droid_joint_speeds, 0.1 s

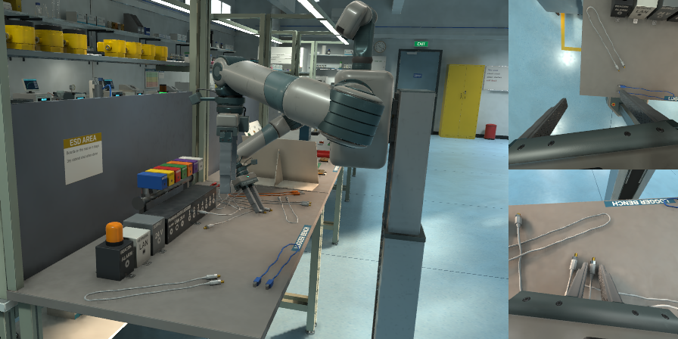R joints 69 51 -105 81 108 -81 -137, 453 -369 817, -55 18 -82, 32 95 0, 27. L joints 96 97 -81 133 -80 102 -132, 334 499 1148, 0 0 -100, 20 -98 0, 128. Torso joints 816. Base. Camera 20 1524 1405, 23 -95 -21, -97 -24 4

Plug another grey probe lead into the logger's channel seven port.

[0.00, -0.01, 0.00, -0.01, 0.01, -0.01, 0.00, 1.00, 0.00, 0.00, 0.00, 0.00, 0.00, 0.00, 0.00, 0.00, 0.000, 0.000, 0.000, 0.00]
